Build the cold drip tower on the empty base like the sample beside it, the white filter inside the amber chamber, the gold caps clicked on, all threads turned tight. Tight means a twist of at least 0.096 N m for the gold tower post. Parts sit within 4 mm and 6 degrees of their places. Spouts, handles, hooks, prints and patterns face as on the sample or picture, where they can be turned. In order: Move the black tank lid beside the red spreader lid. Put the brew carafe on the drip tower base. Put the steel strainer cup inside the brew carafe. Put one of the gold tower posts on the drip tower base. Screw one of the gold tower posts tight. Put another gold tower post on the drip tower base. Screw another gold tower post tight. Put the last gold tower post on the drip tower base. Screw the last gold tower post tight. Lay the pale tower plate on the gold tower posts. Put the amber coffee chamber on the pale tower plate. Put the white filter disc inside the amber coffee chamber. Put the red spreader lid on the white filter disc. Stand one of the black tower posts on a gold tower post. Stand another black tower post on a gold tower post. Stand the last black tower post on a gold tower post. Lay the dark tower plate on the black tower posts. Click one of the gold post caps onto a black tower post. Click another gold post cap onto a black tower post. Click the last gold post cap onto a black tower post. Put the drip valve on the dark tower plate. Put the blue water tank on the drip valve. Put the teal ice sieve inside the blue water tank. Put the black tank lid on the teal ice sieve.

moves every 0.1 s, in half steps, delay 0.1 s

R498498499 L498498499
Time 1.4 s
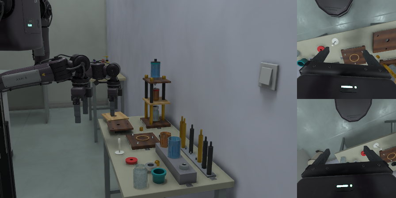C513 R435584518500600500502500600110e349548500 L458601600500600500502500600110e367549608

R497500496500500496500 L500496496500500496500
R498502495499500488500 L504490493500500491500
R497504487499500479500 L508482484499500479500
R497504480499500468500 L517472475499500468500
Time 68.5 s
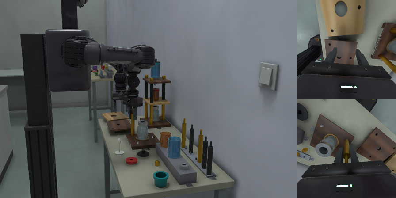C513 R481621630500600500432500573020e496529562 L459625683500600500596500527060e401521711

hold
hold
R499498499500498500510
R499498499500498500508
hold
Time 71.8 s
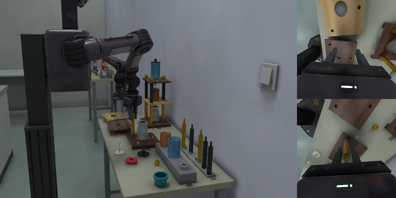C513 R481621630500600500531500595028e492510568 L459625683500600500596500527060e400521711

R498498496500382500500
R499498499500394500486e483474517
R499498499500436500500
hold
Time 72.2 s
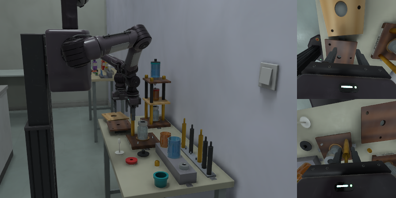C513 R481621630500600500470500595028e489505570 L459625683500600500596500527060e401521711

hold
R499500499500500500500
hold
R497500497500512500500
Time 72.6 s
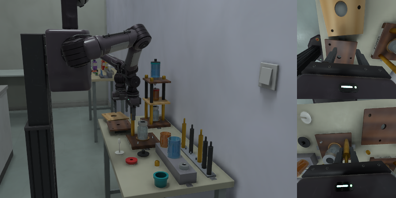C513 R481621630500600500471500596020e489505570 L459625683500600500596500526060e401521711

R499500499500556500500
R499500499500598500500
R499498499500616500500
R499498499500618500500
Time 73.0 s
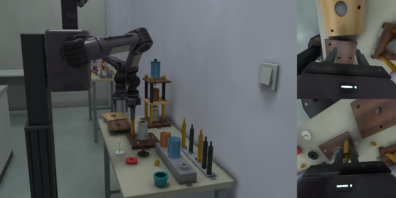C513 R481621630500600500531500595020e492511568 L459625683500600500596500527060e401521711

R499498499500618500500
R499498499500618500500
R499498499500618500500
R499498499500618500500
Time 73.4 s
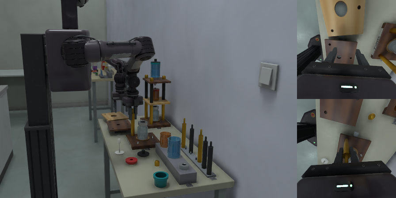C513 R481621630500600500597500524020e495520565 L459625683500600500596500527060e401521711

R499498499500620500500
R499498499501618499500
R499498499501618499500e500514497
R500498500500618500500e497500506
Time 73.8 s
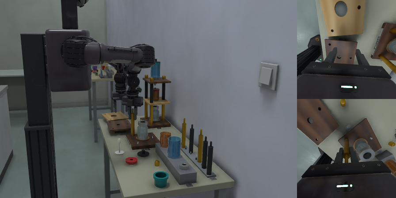C513 R481621630500600500579500439020e496526563 L459625683500600500596500527060e401521711

R500498500500618500500e499500501
R500498500501618499500e499498504
R500498500500618500500e499500501
R501498499500620500500e499504501
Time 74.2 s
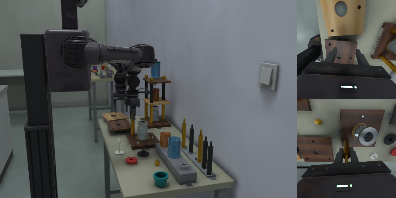C513 R481621630500600500513500401020e496526563 L459625683500600500596500527060e401521711

R500498497500620500500e499496504
R500498497500618500500e499498504
R500498497499618499500e497500506
R500498497500618500500e499502504
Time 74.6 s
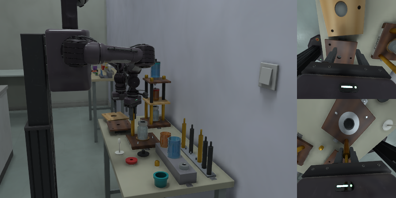C513 R481621630500600500431500428021e496526562 L459625683500600500596500527060e401521711

R499498499500620500500e497504506
R497498500500622500500e497498503
R499498499500622500500e499502501
R500498497500620500500e499502504
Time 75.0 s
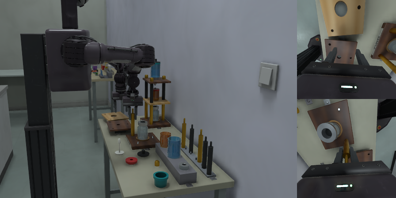C513 R481621630500600500402500520021e496526563 L459625683500600500596500527060e401521711

R499498499500622500500
R499498499500608500500
R499498499501566499500
R499498499500524500500
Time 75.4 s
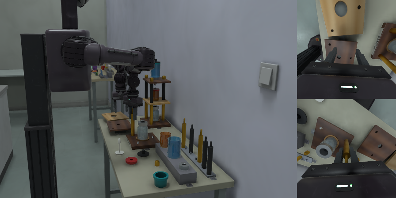C513 R481621630500600500432500573021e496530562 L459625683500600500596500527060e401521711

hold
hold
R497498497500502500511
hold
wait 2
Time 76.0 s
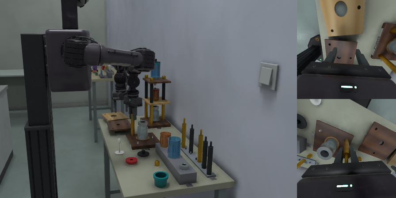C513 R481621630500600500432500574020e496530562 L459625683500600500596500527060e401521711

hold
hold
R500498497e499490504
R500492497e500482503
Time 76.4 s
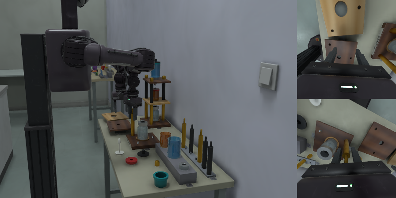C513 R481621630500600500433500574031e496530562 L459625683500600500596500527060e401521711

R500482497e500480503
R499466499e500464503
R500446497501500499512e503442503
R503424494e501418496
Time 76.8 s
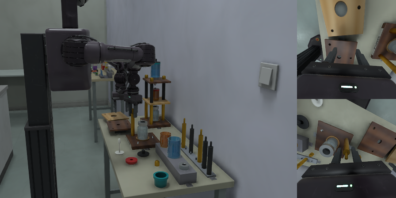C513 R481613630500600500433500574031e496521562 L459625683500600500596500526060e401520711

R512406490e497404492
R528402482499496501500e497410480
R550412473499490501500e498414465
R574436460500476500500e500436456
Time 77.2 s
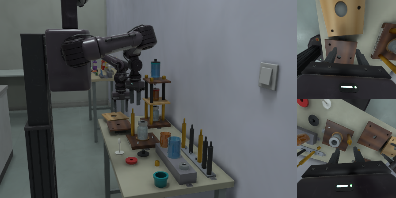C513 R487594627500600500430500572043e496501557 L459625683500600500596500527060e401521711

R591458451500458500500e504458452
R600484446500438500500e506474456
R606502446500424500500e505482466
R608514445500414500500e506496473
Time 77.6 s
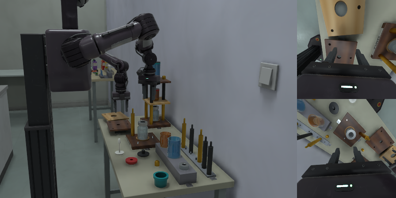C513 R509589616500600500406500535043e497494546 L459625683500600500596500527060e401521711

R606522443500410500500e505502483
R605528445500410500500e501502496
R603530446501412499500e506516503
R595532449500416497500e514540500
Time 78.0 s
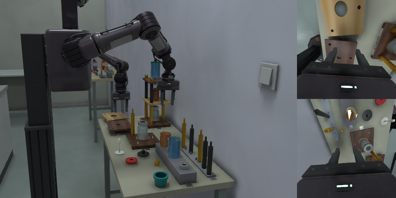C513 R533595604499600500405499469043e499495543 L459625683500600500596500527060e400521711

R584534453500426497500e517554502
R563532463500444500500e512548508
R542526476500462500500e506536511
R521516487500478497500e504528510
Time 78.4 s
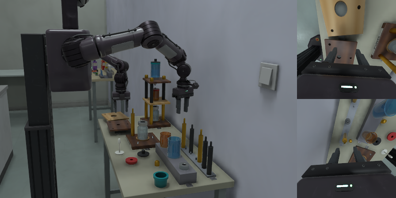C513 R548602597499600500427499432043e501504543 L459625683500600500596500527060e400521711

R507508493500490497500e503520506
R501504496
hold
hold
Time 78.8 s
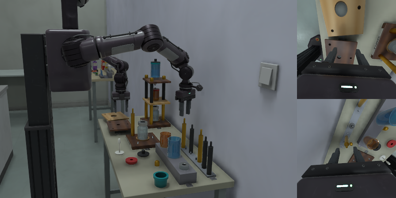C513 R549603596500600500430500429043e502506543 L459625683500600500596500527060e400521711

R497500497
R496506499
R496518499
R497534497501500501500
R498548496
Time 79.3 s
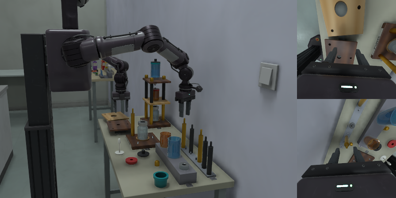C513 R549608596500600500430500429043e502509544 L459625683500600500596500527060e400521711

R498556496500502500500e504552510
R497558497
R497550497
R497536497501500499471
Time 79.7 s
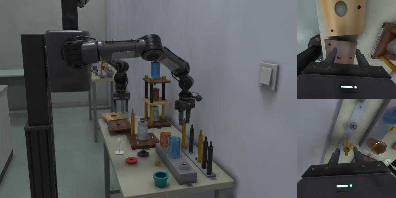C513 R549619596499600500429499429043e503518546 L459625683500600500596500527060e400521711

R497522497
R497510497500500500500
R497502497
hold
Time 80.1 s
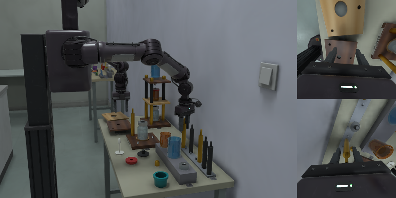C513 R549623596500600500429500429024e503520546 L459625683500600500596500527060e400521711

hold
hold
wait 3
R497498494
hold
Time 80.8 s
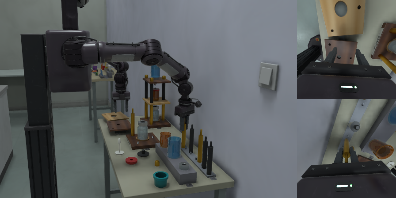C513 R549623596500600500429500429020e503520546 L459625683500600500596500527060e400521711

hold
hold
R497494497
R497488497
R497476497500498500500
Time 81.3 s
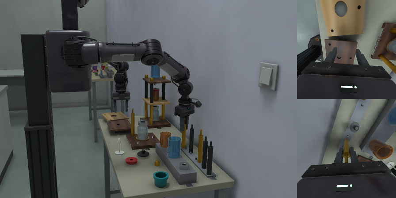C513 R549623596500600500429500429020e503520545 L459625683500600500596500527060e400521711

R496464496500494500500
R489452495500482500500
R481446493500466500500
R472450492500442500500
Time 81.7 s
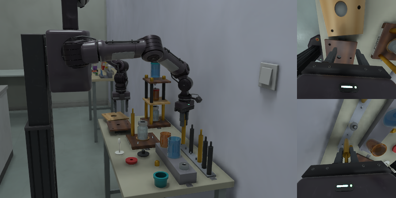C513 R548615596500600500437500422020e503512542 L459625683500600500596500527060e400521711

R462458494500422500500
R452472496501410501500e498468484
R445486497501402501500e497470486
R441494499500398500500e497478489
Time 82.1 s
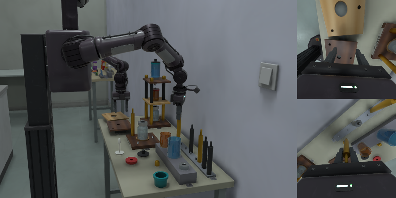C513 R539607595499600500493500400020e502503537 L459625683500600500596500527060e400521711

R439498500500398500500e497484494
R439500503500398500500e496484499
R441500502500398500500e497490500
R441502502500398500500
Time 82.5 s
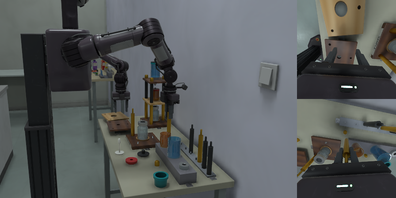C513 R526607596500600499565499424020e501499535 L459625683500600500596500526060e400521711

R441500502501398501500
R439502503500398503500e495488509
R439502503499398501500e496492513
R441504504500398500500e491482519
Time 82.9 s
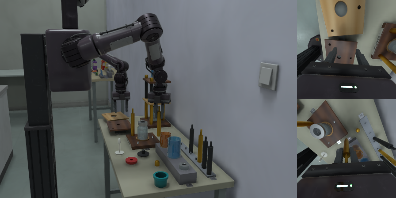C513 R513608597500600499600500492020e500495536 L459625683500600500596500527060e400521711

R442504503500398500500
R439506503500398500500
R441506502501400501500e495492517
R445510503501404501500e498500517
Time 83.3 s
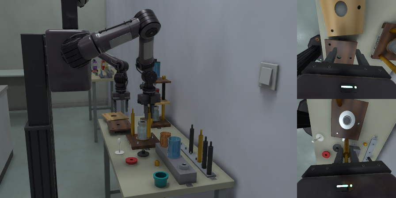C513 R498610598501600499570500572020e498491541 L459625683500600500596500527060e400521711

R451512503500414500500e492498528
R459514500500432500500
R469512501500452500500
R483510500500474500500
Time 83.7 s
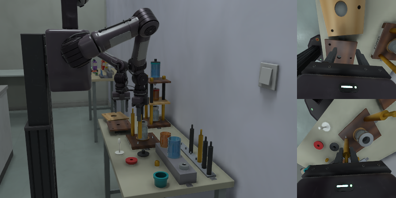C513 R490613599501600500527500596020e496490546 L459625683500600500596500527060e401521711

R491506497500490500500
hold
hold
hold
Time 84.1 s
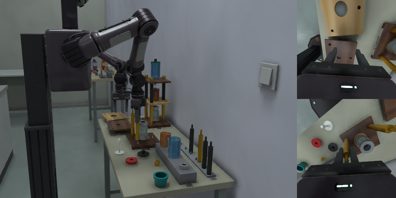C513 R489614599501600500519500598020e496490547 L459625683500600500596500527060e401521711

hold
R499502499500492500500
R500506500500482500500
R500510500500468500500
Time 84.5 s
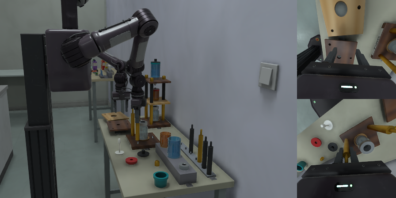C513 R489615599501600500513500599020e496491548 L459625683500600500596500527060e401521711

R500514500501456501500
R500516497501452501500
R500514497501454499500
R499510499500466500500
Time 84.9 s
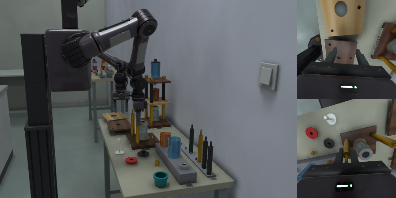C513 R489619599501600500475500597020e495491551 L459625683500600500596500527060e401521711

R499506499500488500500
R497502497500542500500
R497502497500592500500
R497502497500614500500
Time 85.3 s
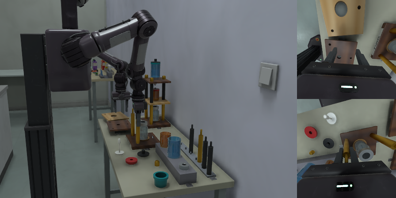C513 R489619599501600500516500599020e496493549 L459625683500600500596500527060e401521711

R497502497500620500500
R499502499500622500500
R497502500500622500500e515536481
R497502500500622500500
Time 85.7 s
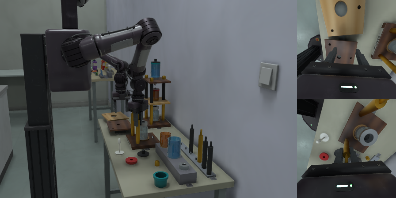C513 R489619599500600499581500558020e500501544 L459625683500600500596500527060e401521711

R497502500500622500500
R499502501500620500500
R500502500500620500500
R500502500500622500500e508536486
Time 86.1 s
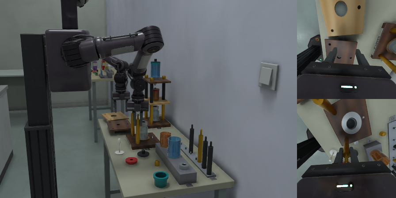C513 R489619599500600499596500473020e503509539 L459625683500600500596500527060e400521711

R500502500500622500500
R500502500500622500500
R500502500500622500500
R500500500500622500500e502532486
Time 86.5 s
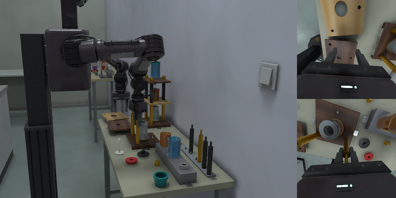C513 R489619599499600500538500408020e504517535 L459625683500600500596500527060e401521711

R501500499500620500500
R501500499500620500500
R501500499500622500500e500526494
R501500499500620500500e500504500
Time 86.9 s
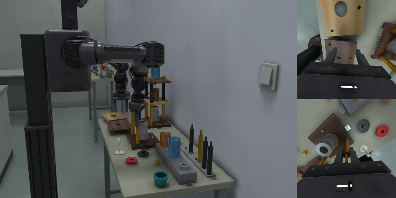C513 R489619599499600500451500413020e505523533 L459625683500600500596500527060e400521711

R501500499500620500500
R500500497500620500500e500500503
R500500497500618500500
R500500497500618500500e500498503
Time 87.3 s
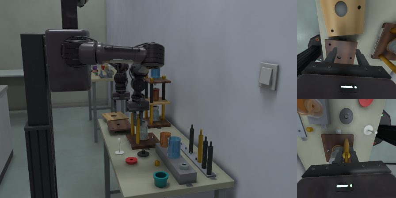C513 R489619599500600501401500485020e505524532 L459625683500600500596500527060e401521711

R500500497500618500500e500498503
R500500497500618500500e500510497
R498500496500612500500e500504500
R498500496500570500500
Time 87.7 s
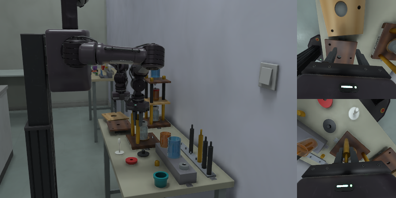C513 R489619599501600501430500571020e505524532 L459625683500600500596500527060e401521711

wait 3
R497502497500500500510
R497502497500500500508
hold
hold
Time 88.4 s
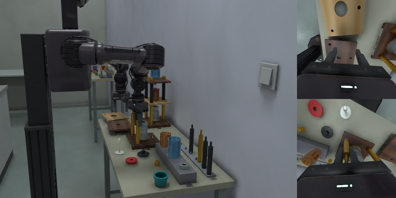C513 R489619599501600501432500574020e505524532 L459625683500600500596500527060e400521711

hold
hold
R499498499500474500500e500486506
R499498499500426500500
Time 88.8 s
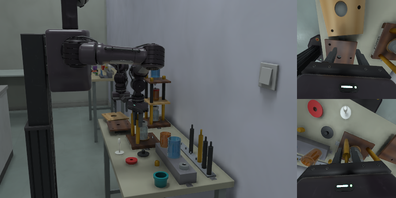C513 R489620599500600500427500568028e505523533 L459625683500600500596500527060e401521711

R499498499500392500500
R499498499500382500500e499470513
R500498497500382500500
R498498496500382500500e496466516
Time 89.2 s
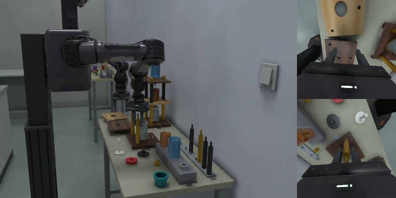C513 R489620599500600500401500490028e504517535 L459625683500600500596500527060e401521711

R497498497500382500500
R499498499500380500500e493462521
R499500499500382500500
R500500497500382500500
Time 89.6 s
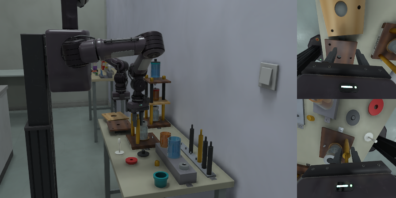C513 R489620599500600500437500422028e503509539 L459625683500600500596500527060e401521711

R498498496500382500500e489466523
R500498497501382501500
R499498499501382501500
R497498497500382500500e484464529
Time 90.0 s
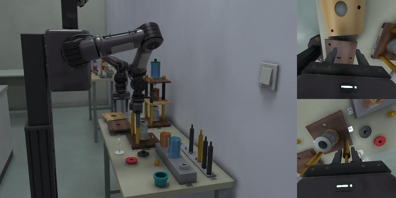C513 R489620599499600499533500405028e501502544 L459625683500600500596500527060e401521711

R497498497501382499500
R499500499500382500500
R500500497500382500500
R500498497500382500500e488482516
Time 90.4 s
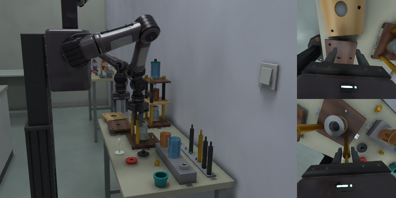C513 R489620599500600499590499456028e497494550 L459625683500600500596500527060e401521711

R497498497501382501500e493492507
R499500499501382501500e495494509
R500498497500382500500e497498506
R499498499500382500500e495494509
